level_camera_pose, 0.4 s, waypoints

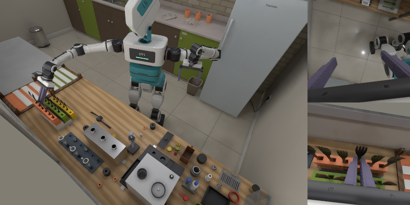R -764 826 719, -38 76 -52, -80 0 60, 8. L 291 752 904, 0 100 0, -97 0 24, 128. Base. Camera 1016, 3 75 66, 100 -4 0
R309707430462576448420500560008 L573688476500600500403500524128 B500500500

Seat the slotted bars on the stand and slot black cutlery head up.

R309691430462577449420500560000
